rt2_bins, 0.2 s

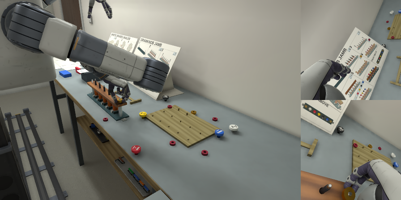R 390 -29 95, 0 0 -100, 94 -34 0, 17, tips 10 30 124, 24 61 125, 5 62 125, -10 42 56, -22 42 51. L 511 378 432, 0 0 -100, -77 64 0, 96, tips 15 12 123, 21 -106 124, 4 -106 125, -13 -107 122, -28 -104 102. Base. Camera -28 -844 509, 54 73 -42, 81 -59 -1

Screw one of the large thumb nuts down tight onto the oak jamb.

0 128 128 128 128 128 115 255 128 128 128 128 128 128 128 128 128 128 128 128 128 128 128 128 128 128 128 128 128 0 128 128 128 128 128 128 128 128 128 128 128 128 128 128 128 128 128 128
